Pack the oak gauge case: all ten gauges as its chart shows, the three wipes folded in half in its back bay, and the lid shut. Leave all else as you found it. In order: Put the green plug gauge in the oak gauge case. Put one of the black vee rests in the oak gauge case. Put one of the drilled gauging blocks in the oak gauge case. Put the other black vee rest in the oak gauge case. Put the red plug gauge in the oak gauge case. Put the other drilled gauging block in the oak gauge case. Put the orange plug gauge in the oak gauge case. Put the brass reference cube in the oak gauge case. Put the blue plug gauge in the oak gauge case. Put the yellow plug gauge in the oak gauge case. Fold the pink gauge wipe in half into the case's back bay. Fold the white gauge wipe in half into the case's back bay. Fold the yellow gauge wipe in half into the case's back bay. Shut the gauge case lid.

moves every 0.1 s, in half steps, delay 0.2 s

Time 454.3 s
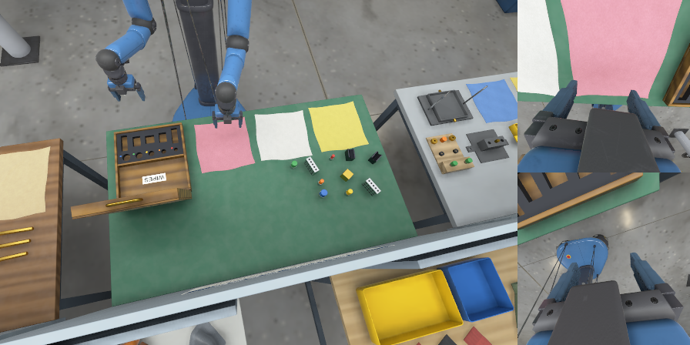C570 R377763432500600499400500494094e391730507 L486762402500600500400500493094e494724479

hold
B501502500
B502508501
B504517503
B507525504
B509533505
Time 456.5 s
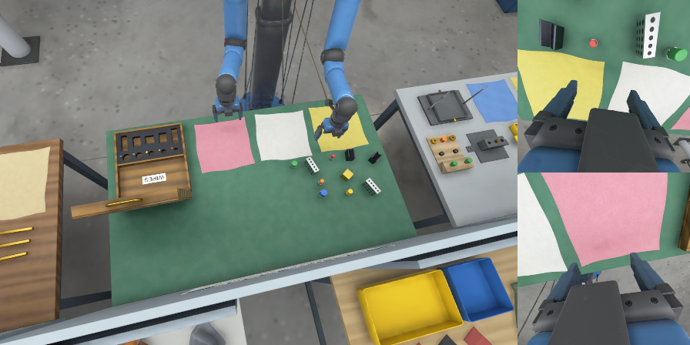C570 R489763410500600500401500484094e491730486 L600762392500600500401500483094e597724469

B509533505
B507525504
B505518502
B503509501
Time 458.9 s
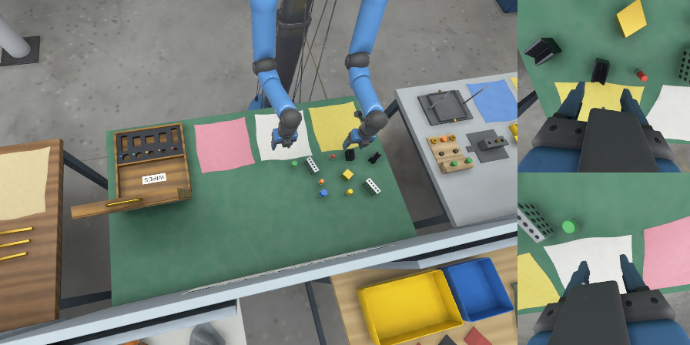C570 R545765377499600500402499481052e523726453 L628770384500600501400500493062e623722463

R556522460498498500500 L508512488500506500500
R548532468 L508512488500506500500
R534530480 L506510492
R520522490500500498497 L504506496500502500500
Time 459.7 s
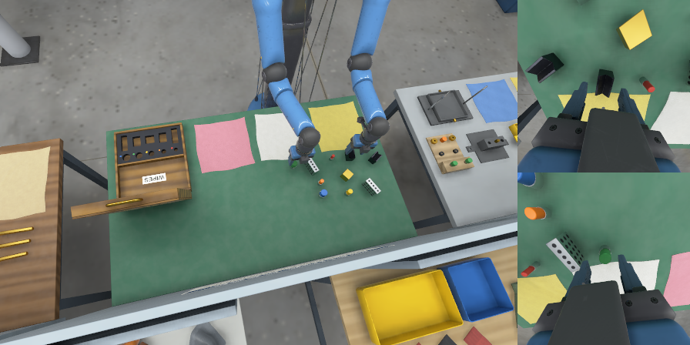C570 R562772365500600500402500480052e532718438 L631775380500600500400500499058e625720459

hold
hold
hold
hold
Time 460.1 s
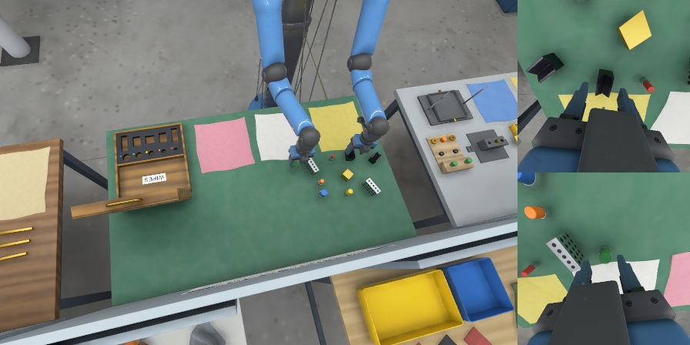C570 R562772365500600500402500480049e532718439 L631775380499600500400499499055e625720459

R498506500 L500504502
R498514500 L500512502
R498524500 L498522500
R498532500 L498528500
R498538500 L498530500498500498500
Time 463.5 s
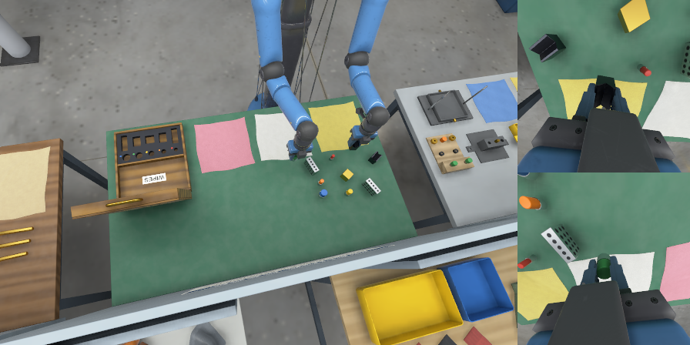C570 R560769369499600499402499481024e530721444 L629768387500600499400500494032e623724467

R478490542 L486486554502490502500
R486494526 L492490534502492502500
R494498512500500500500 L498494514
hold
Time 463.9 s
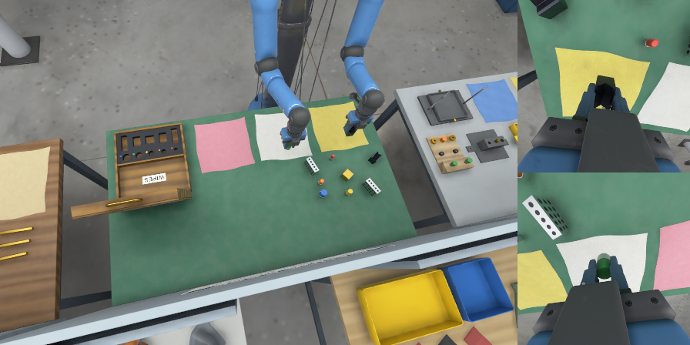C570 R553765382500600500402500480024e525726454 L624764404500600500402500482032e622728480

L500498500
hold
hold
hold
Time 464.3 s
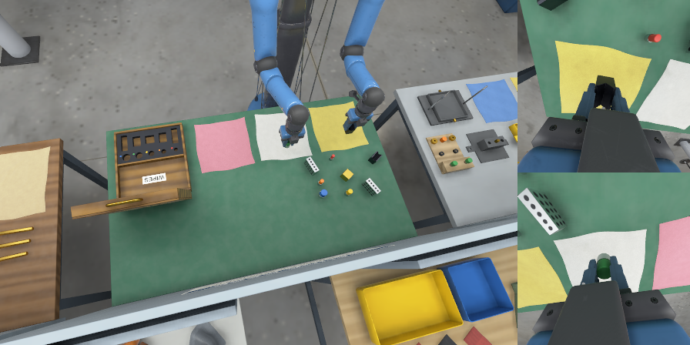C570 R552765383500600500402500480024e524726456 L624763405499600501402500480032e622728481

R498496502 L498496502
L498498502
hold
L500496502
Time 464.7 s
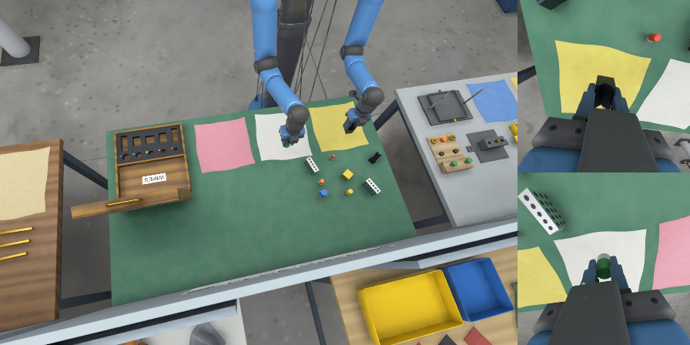C570 R552765383500600500402500480024e524726456 L624763405499600501402500480032e622728481

R500498502
hold
B500499500
B499496500
B499491500
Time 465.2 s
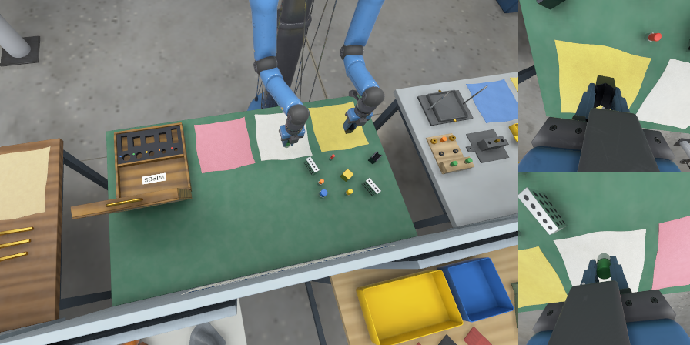C570 R552765383500600500402500480024e524726456 L624763406499600501402500480032e622728481

B498486500
B498481500
B497477500
B496473501
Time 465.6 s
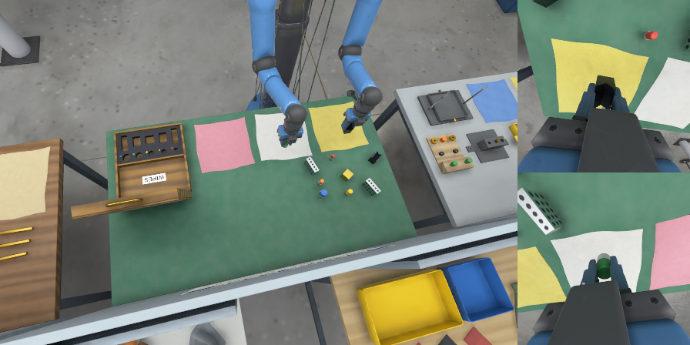C570 R549765383500600500402500480024e521726456 L621763405499600501402499480032e618728481

B495469501
B495465500
B495462500
B494459501
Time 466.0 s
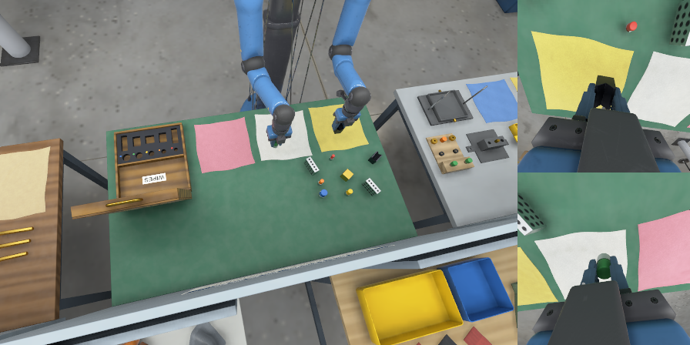C570 R538765383500600500402500480024e509726455 L611763405499600501402500480032e607728481

B494455501
B494452500
B493449500
B492447501
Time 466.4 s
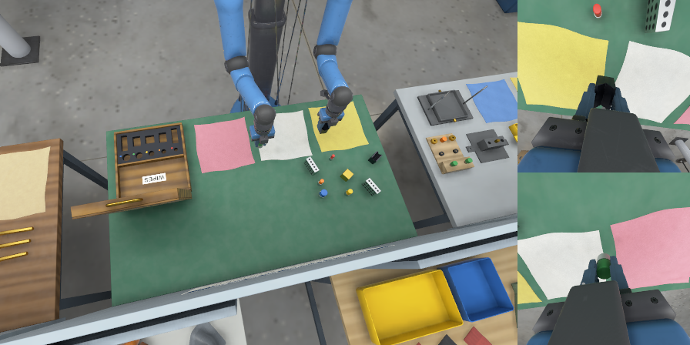C570 R519765382500600500402500480024e491726454 L591763404499600501402499480032e588728480

B492446501
B493444501
B492443501
B492442501
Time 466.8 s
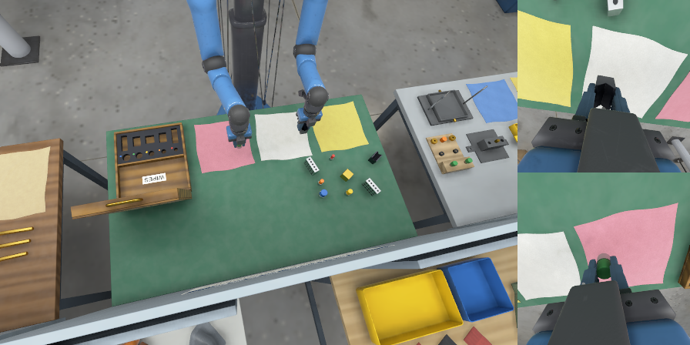C570 R495765380500600500402500479024e467726453 L567763403499600501402500480032e565728479

B492442500
B492441501
B492442501
B492442501
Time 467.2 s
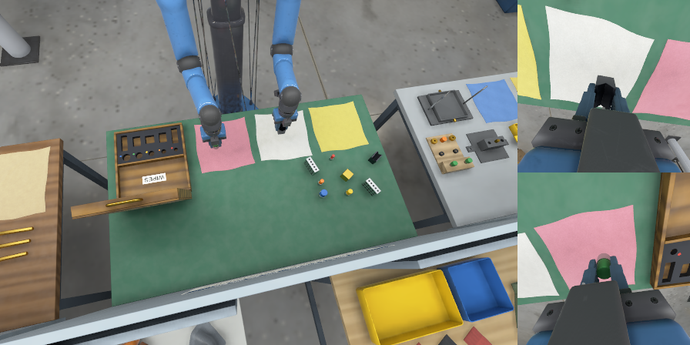C570 R470765379500600500402500479024e442726451 L541763402499600501402500480032e539728478

B492444500
B492445501
B492447501
B493449501
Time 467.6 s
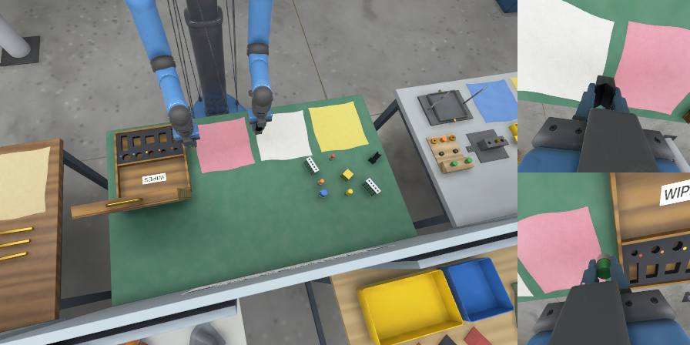C570 R444765377500600500402500479024e416726450 L516763400500600501402500479032e513728476

B493451500
B494453500
B494457501
B495461501
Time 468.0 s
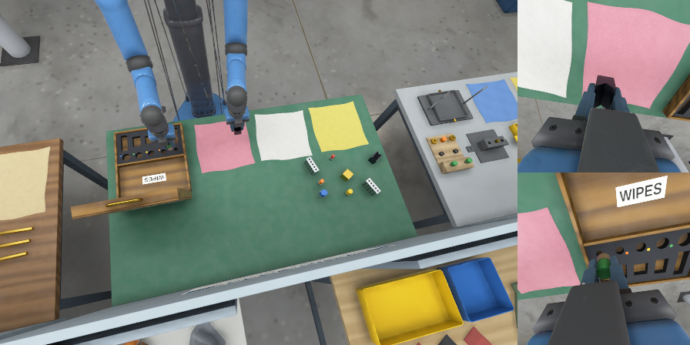C570 R421765376500600500402500479024e393726448 L493763399500600501402500479032e490728475

B495464500
B496468500
B496472501
B496476501
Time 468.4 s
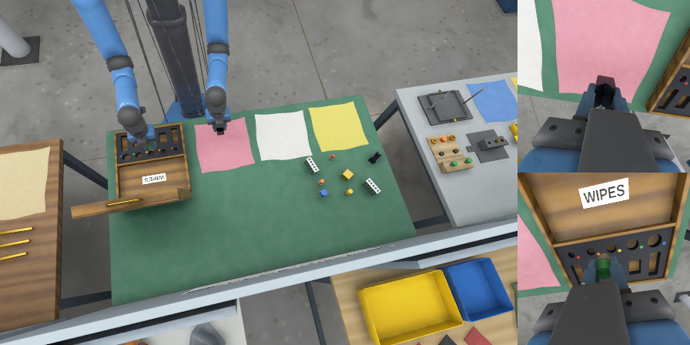C570 R403765375501600500402501479024e375726447 L475763398500600501402500479032e472728474

B497480500
B498485500
B499489500
B499494500
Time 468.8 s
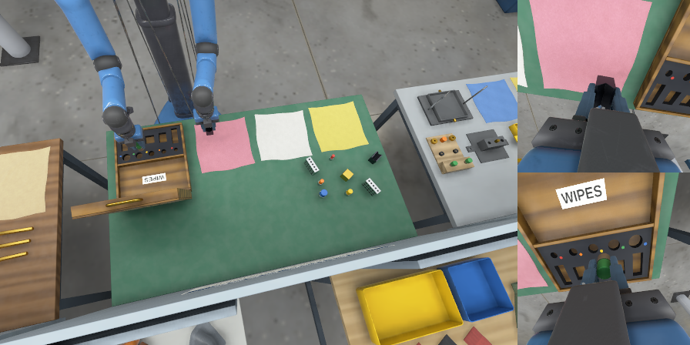C570 R392765374501600500402501478024e364726447 L464763398500600501402500479032e461728474

hold
hold
R498504500
R492514496
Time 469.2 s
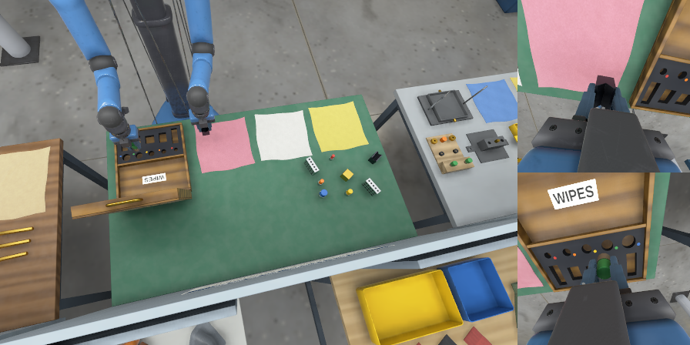C570 R389765374501600500402501478024e361726446 L461763397500600501402500479032e458728473

R486528492
R484536490500502500500
R490534494
R496526498
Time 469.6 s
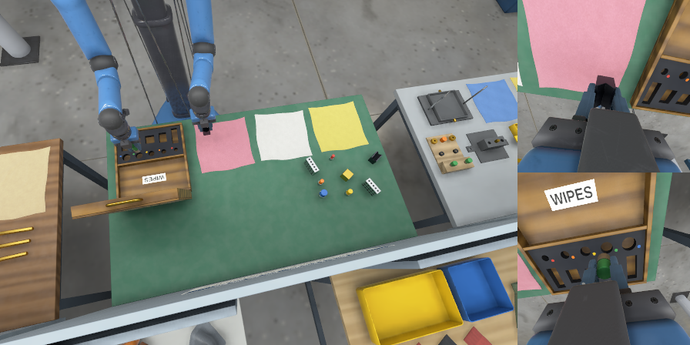C570 R388768373500600500402500478024e361726446 L461763398499600501402500479032e458728473

R500518500
R502510502
R500504502
hold
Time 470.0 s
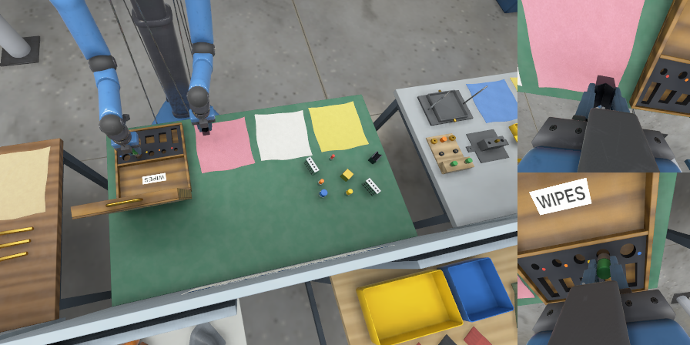C570 R386775372500600500402500479024e360726447 L461763398500600501402500479032e458728473

hold
hold
hold
hold
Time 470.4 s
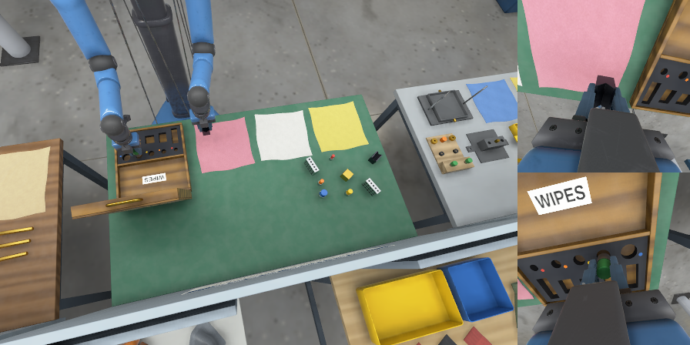C570 R386776372500600500402500479024e360726447 L461763398499600501402500479032e458728473

R500500500
R500504500
R500504502
R500506502
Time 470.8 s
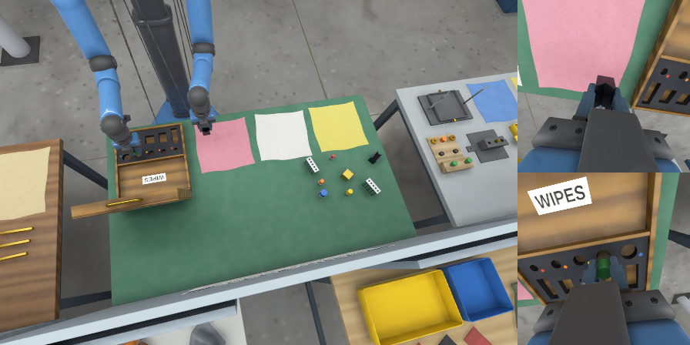C570 R387776372500600500402500479024e360726447 L461763398499600501402500479032e458728473

R500506500
R500504500
hold
hold
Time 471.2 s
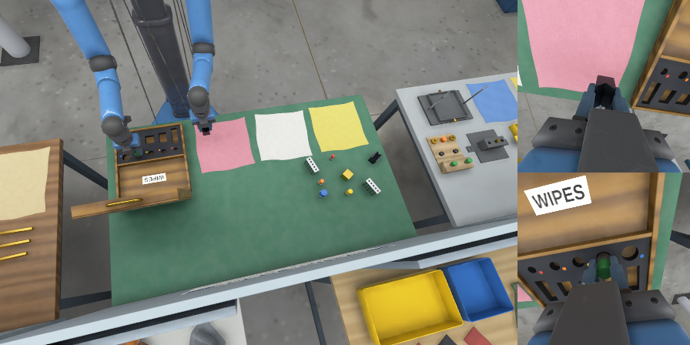C570 R387778372500600500402500479024e360727447 L461763398499600501402500479032e458728473

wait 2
R500500502
R500502502
R500506502
R500508504
R500506504
R498504504
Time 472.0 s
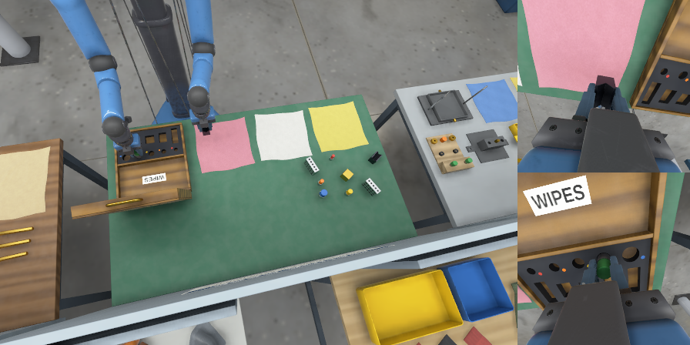C570 R387779372500600500402500479024e360727447 L461763398499600501402500479032e458728473

hold
hold
hold
R500500504
R500502504
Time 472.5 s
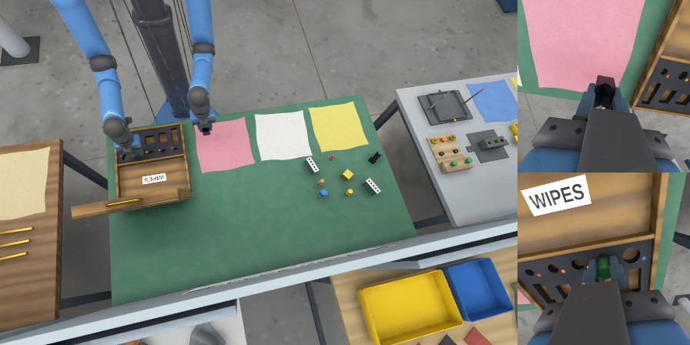C570 R387780372500600499402500479024e360727447 L461763398499600501402500479032e458728473

R500504502
R498506502
R498506502
R500506502
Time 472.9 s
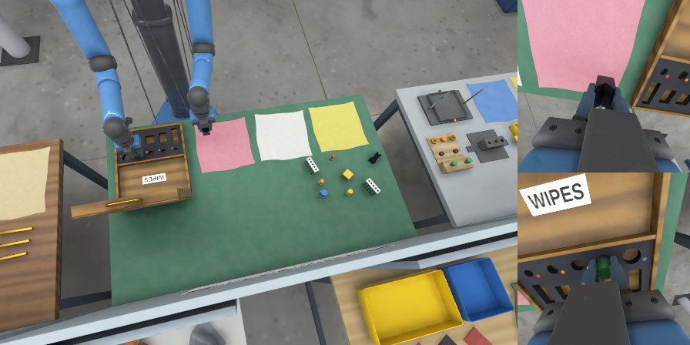C570 R387781372500600500402500479024e360727447 L461763398499600501402500479032e458728473

R500504502
R500502502
hold
hold
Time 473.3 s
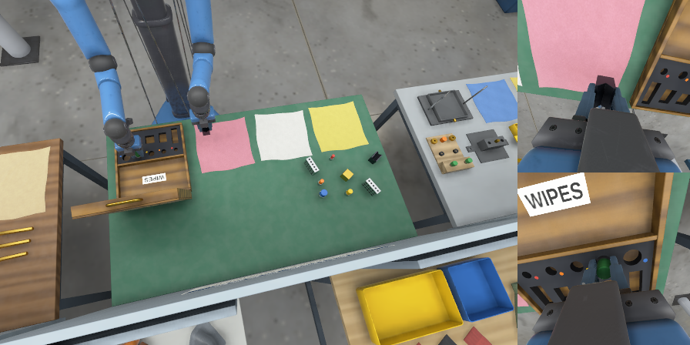C570 R387782372500600500402500479024e360727447 L461763398499600501402500479032e458728473

hold
R500504502500500500513
hold
hold
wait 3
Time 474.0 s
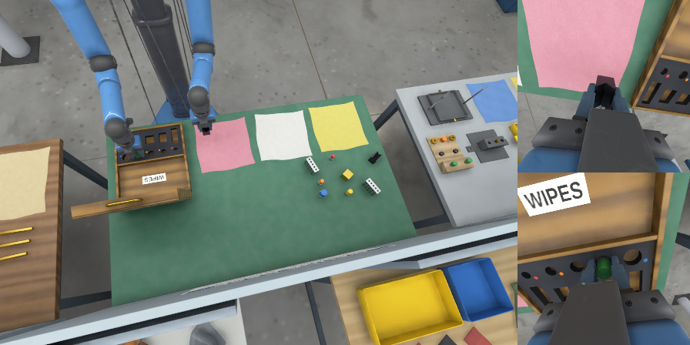C570 R387782372500600500402500479036e360727447 L461763398499600501402500479032e458728473

hold
hold
R500490500
R500480500
R498464500
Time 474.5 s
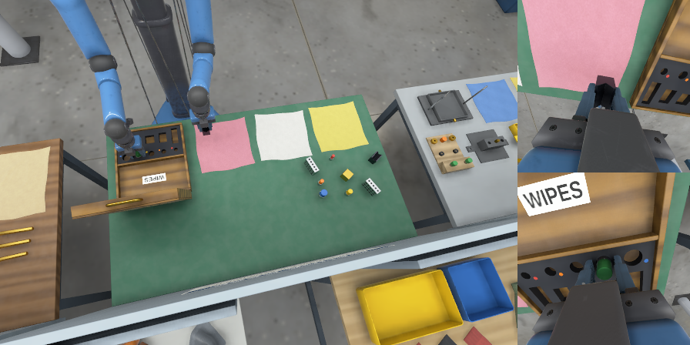C570 R387782372500600500402500479037e360727447 L461763398499600501402500479032e458728473

R496452500 L498496500
R490450498 L486496500
R478454496500500500503 L472498500
R458464489 L448500499
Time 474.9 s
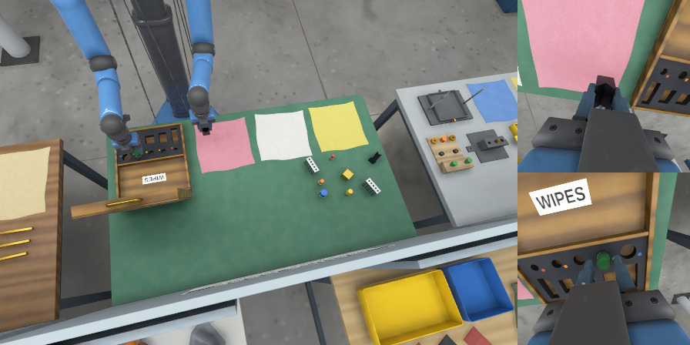C570 R386774372500600500402500479037e360726447 L461763397499600501402500479032e458728473

R440476485500500500505 L426502499
R430484483 L414502497
R424486481 L410502497498500500500
R426486481 L410500497
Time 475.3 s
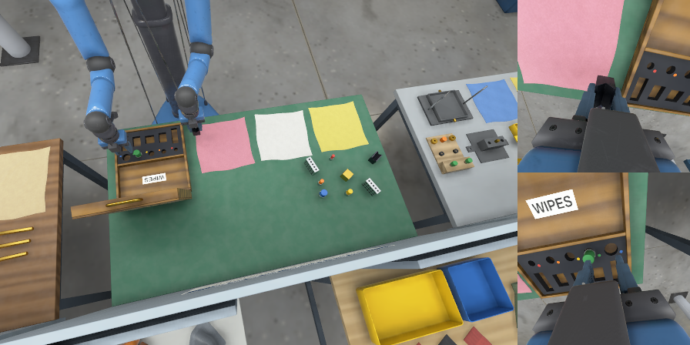C570 R376767369500600500402500479042e358726445 L448764397500600501402500479032e456728473

R432486483500498502503 L412502497
R450490487 L414502497
R470494492 L414504497
R486496498 L422514495
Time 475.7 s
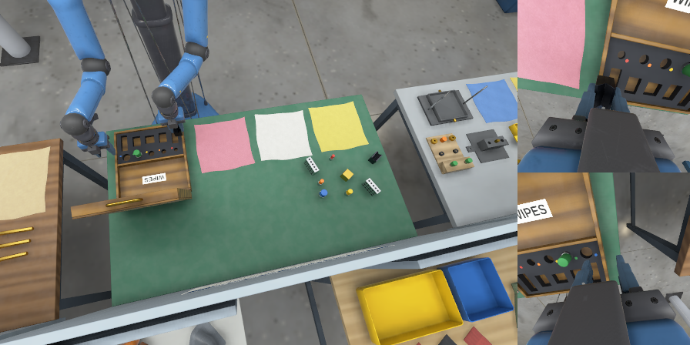C570 R361764365500600500402500478045e354726443 L428765396500600500402500479032e452727471

L432524497
L452532497
L472536500498500500500
L488528500
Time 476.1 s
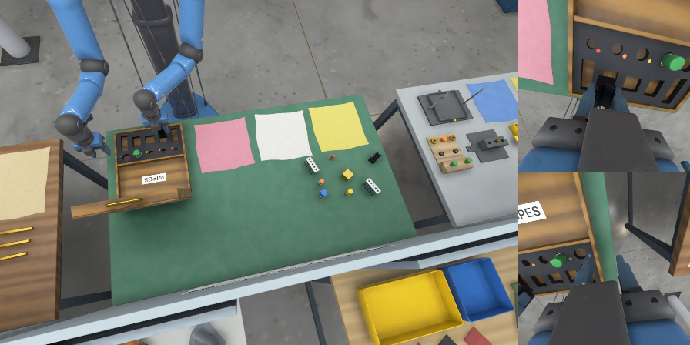C570 R358763364500600500402500478045e354725442 L412770395500600500402500479032e446726467

L496516500
L500506500
hold
hold
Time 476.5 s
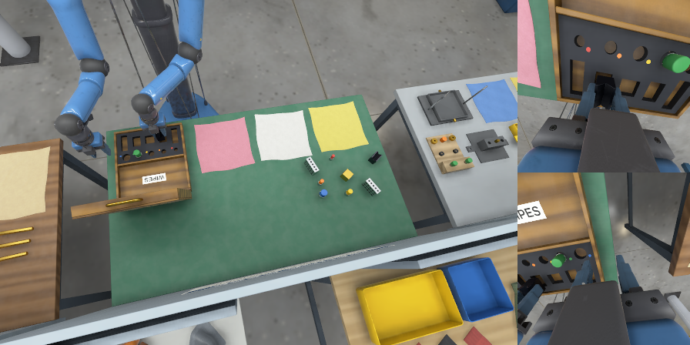C570 R358763364500600500402499478045e354725442 L409776395500600499402500479032e445725466

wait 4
R500500498 L500496500
hold
L500496500
hold
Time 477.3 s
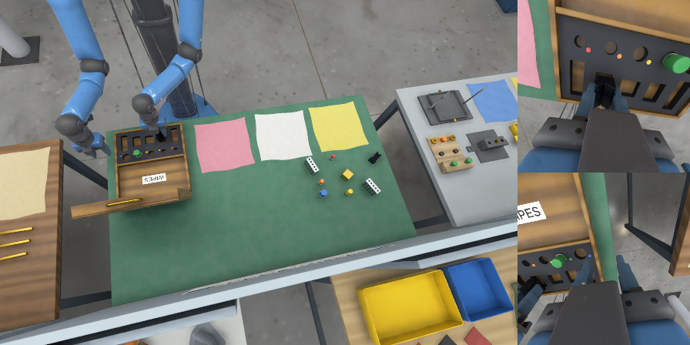C570 R358764364500600500402499478045e354725441 L409776395500600499402500479032e445725466

hold
L502496500
hold
L502498502
hold
L502498502
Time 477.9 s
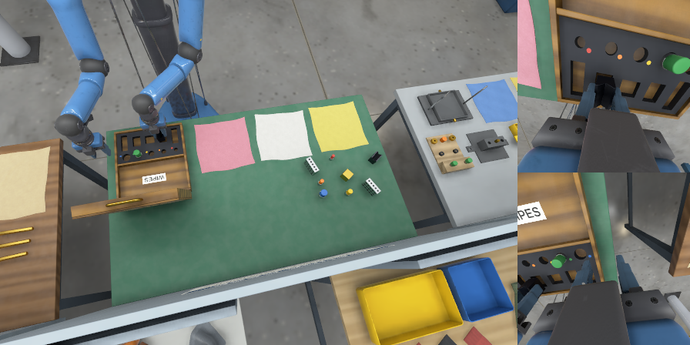C570 R358764364500600500402499478045e354725441 L410776395500600499402500479032e445725466

L502500502
L502502500
L502504500
L500504500
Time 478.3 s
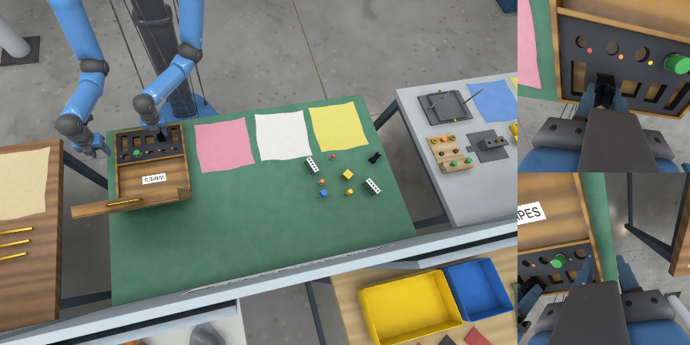C570 R358764364500600500402499478045e354725441 L410777395500600499402500479032e445726467

L500506502
hold
L500500502
hold
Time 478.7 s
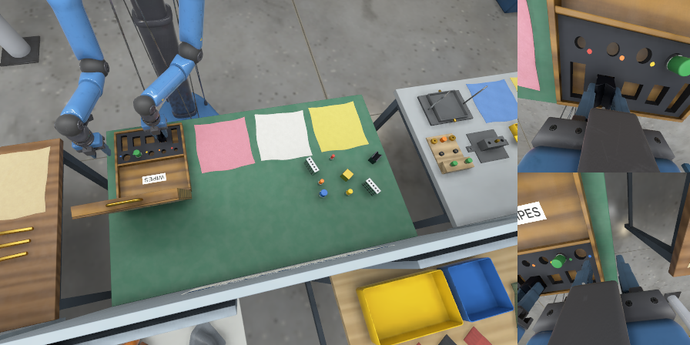C570 R358764364500600500402499478045e354725441 L410778395500600499402500479032e445726467

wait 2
L500498500
hold
L498500502
L498502502
L500504502
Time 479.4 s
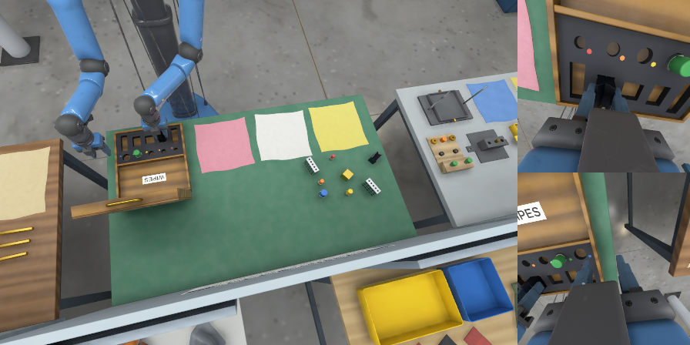C570 R358764364500600500402499478045e354725441 L410779395500600499402500479032e445726467

L500506502
L500508502
L500510502
L500506502
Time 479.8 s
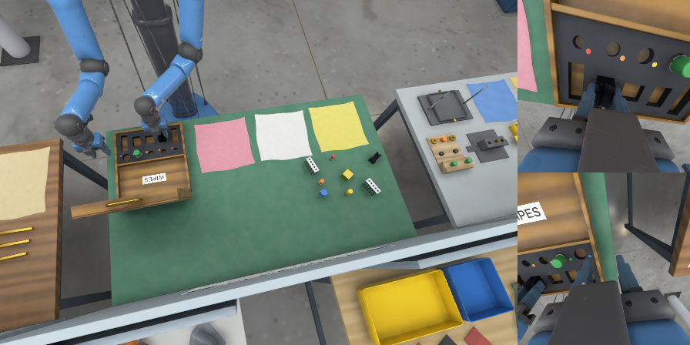C570 R358764364500600500402499478045e354725441 L410780395500600499402500479032e445726467

L500502502
hold
hold
hold
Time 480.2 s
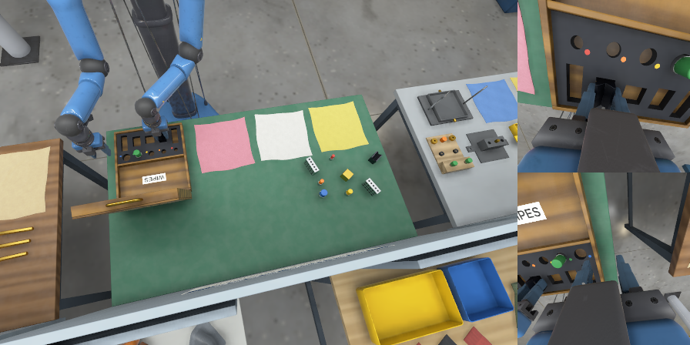C570 R358764364500600500402499478045e354725441 L410782395500600499402500479032e445726467

L500502502500500500510
hold
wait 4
L500498500
hold
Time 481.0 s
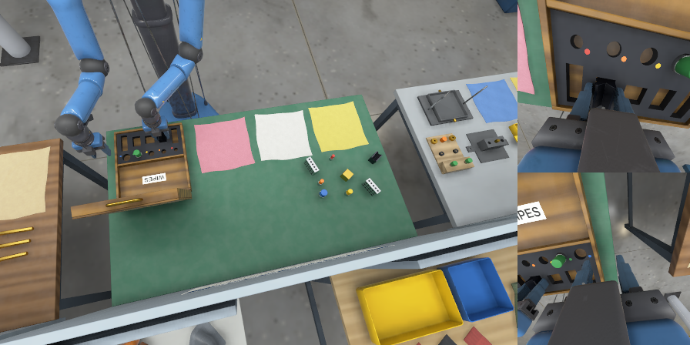C570 R358764364500600500402499478045e354725441 L410783396500600499402500479042e445726467

hold
L500490500
L500478500
L502460500
L504448498
L516448496500506500500
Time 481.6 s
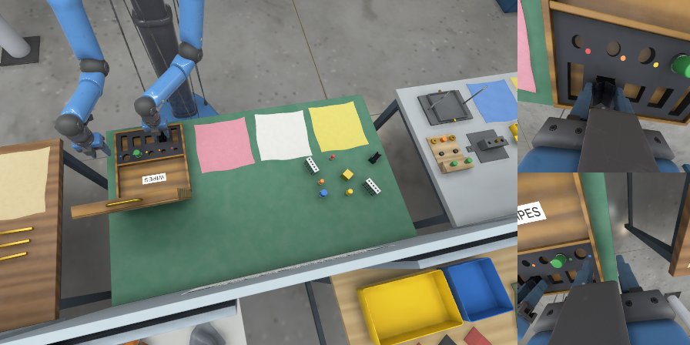C570 R358764364500600500402499478045e354725441 L410780396500600499402500479042e445726467

L534456493502512500503
L556472489502520500500
L574486485500526500504
L584494485500530500500
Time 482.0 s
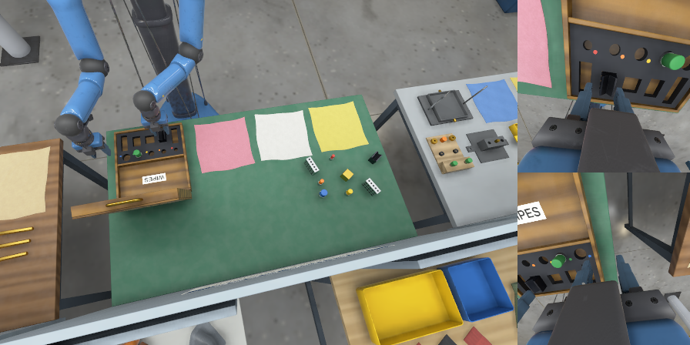C570 R358764364500600500402500478045e354725441 L414769395500600499401500483042e446726466

R502498502 L588494485500530500500
R512498502 L588494483500530498500
R528500502500496500500 L588494483500532498503
R552500505500492500500 L588494483500532500500
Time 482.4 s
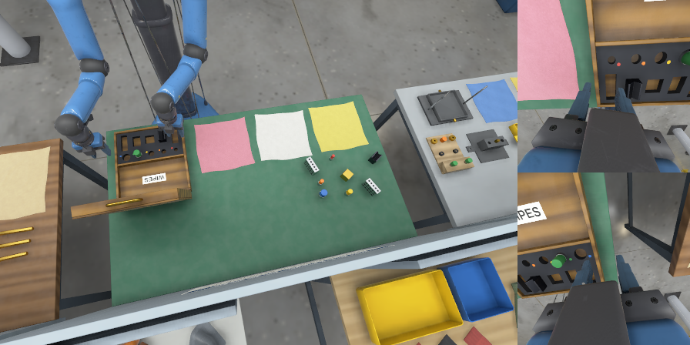C570 R358763364500600500402500478045e354725441 L432767391499600500400499505046e451726467

R574500509500488500500 L588496483500530500500
R586498511502488500500 L588496483500530498500
R588498509502488498500 L588494483500530498504
R588500509500486498500 L588494483500530500500
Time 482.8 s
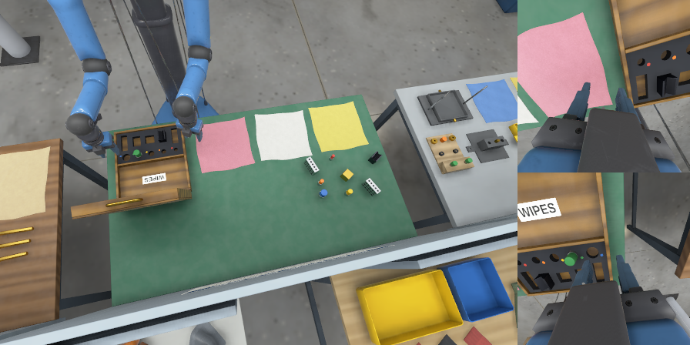C570 R369764365499600500404499473045e357725442 L451766387499600500404499528049e456726465

R588500509500486498500 L586494483500532500500
R590498511500486500500 L586494483500532498500
R588500511500486500503 L586494483500530498503
R586500509500488498500 L586496485500528498500
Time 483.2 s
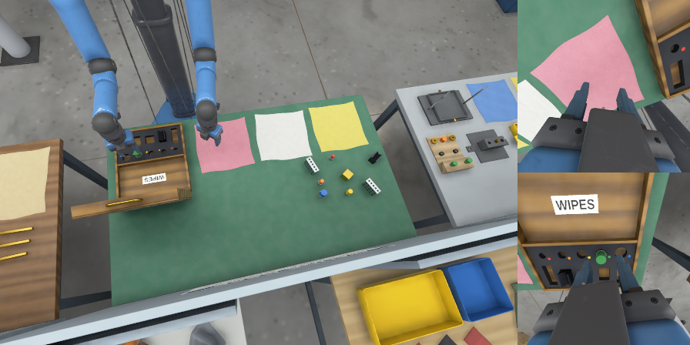C570 R388763367500600500407500463045e362724440 L471765384499600500413499550053e461724461

R580498509500488498500 L580494485500528500500
R560498507500490498500 L558494489500522500500
R536500505 L534496495500512498500
R514500502500498500500 L514498498500506498500
